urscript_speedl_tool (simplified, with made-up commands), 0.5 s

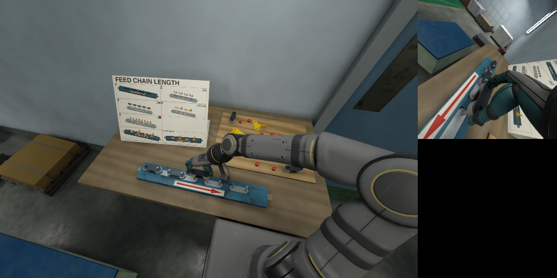R -31 560 303, 0 100 0, -97 0 26, 72, tips 12 -2 105, 19 84 106, 5 81 106. Base. Head 13 50. Camera 1504, 0 77 64, 100 0 0

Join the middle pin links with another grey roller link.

speedl(in_tool([-0.001, -0.003, 0.018, -0.01, -0.05, 0.02]), a=5)
rq_move(73)
set_thumb([0.000, 0.000, 0.000])
set_index([0.000, 0.000, 0.000])
set_middle([0.000, 0.000, 0.000])
set_base([0.000, 0.000, 0.000])
set_head([0.00, 0.00])
